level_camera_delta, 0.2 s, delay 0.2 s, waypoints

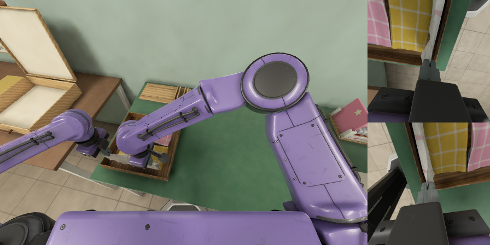R -141 535 183, 0 100 1, 20 -1 98, 2. L -321 532 220, -1 100 0, -21 0 -98, 2. Base. Head 0 55. Camera 684, 0 82 57, 100 0 0

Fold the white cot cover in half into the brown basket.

R498486493500501500502 L499486493499499500501 B500500501 E502500
